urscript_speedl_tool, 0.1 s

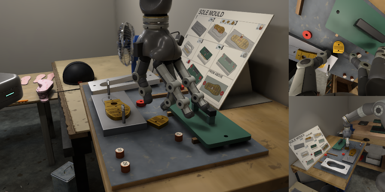R 23 253 622, -1 100 0, 69 1 -72, 35, tips 0 -30 176, 30 122 159, 0 28 178, -30 124 157. Base. Camera 332, -1 36 93, 100 3 0

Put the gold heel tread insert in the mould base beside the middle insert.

speedl(in_tool([0.001, 0.019, 0.035, 0.00, 0.00, 0.00]), a=5)
rq_move(196)
set_thumb([0.000, 0.000, 0.000])
set_index([0.000, 0.000, 0.000])
set_middle([0.000, 0.000, 0.000])
set_ring([0.000, 0.000, 0.000])
set_base([0.000, 0.000, 0.00])
